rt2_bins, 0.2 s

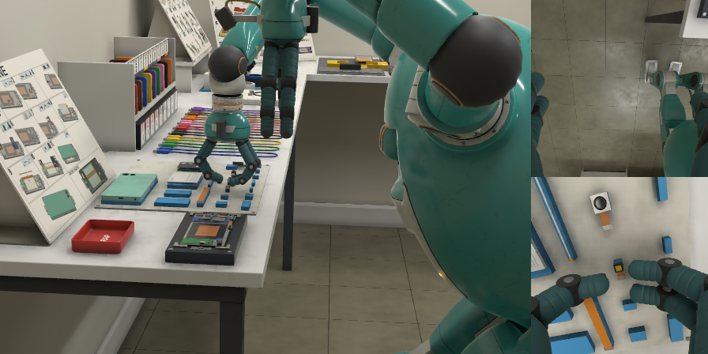R 461 -188 783, 0 0 -100, -98 18 0, 15, tips 0 -17 130, 12 15 131, -12 16 131. L 321 382 1038, 0 0 -100, 0 -100 0, 126, tips 0 75 145, 12 -74 147, -12 -74 147. Base. Camera 250 1468 1251, 8 -96 -26, -100 -9 2

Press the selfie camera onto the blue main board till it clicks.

0 128 129 125 128 128 128 224 128 128 128 128 128 128 128 128 128 128 128 128 128 128 128 0 128 128 128 128 128 128 128 128 128 128 128 128
